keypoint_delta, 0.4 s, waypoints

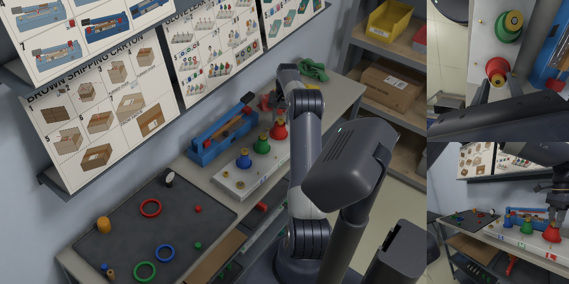R 268 1148 1264, 0 100 0, -98 0 21, 39. Base. Camera 2114, 0 71 70, 100 0 0

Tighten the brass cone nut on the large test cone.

R500500501478500504523499495 B500500500
